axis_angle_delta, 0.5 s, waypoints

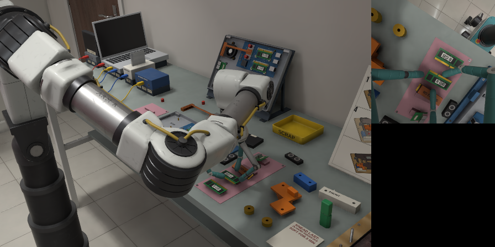R 455 -307 2, -1 -1 -100, -11 99 -1, 47, tips 0 -30 168, 26 15 168, -26 15 168. Base. Camera -90 -1066 680, 42 78 -46, 86 -51 -8

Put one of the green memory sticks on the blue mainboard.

position: 0.1 0.1 -1.4; rotation: 1.00 0.00 -0.05 0.5; thumb: 0.0 0.0 0.0; index: 0.0 0.0 0.0; middle: 0.0 0.0 0.0
base: 0.0 0.0 0.0
